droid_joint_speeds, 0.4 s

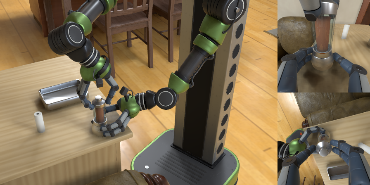R joints -19 33 50 31 -107 52, 560 3 116, 0 1 -100, 86 -51 0, 39, tips 0 -29 145, 12 25 146, -12 30 146. L joints -19 10 32 127 -46 -52, 558 -1 20, 94 -24 -23, -27 -96 -7, 47, tips 0 31 144, 12 -31 146, -12 -36 146. Torso joints 828. Base. Camera 1147 661 751, -63 -53 -57, -64 77 -1

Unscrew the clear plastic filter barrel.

[0.04, -0.46, 0.72, 0.24, 1.03, 1.76, 0.63, 0.000, -0.005, 0.000, 0.000, 0.014, 0.003, 0.000, -0.003, 0.000, 0.00, 0.00, -0.01, 0.00, -0.01, 0.00, 0.74, 0.000, 0.000, 0.000, 0.000, 0.000, 0.000, 0.000, 0.000, 0.000, 0.000, 0.000, 0.000, 0.000]
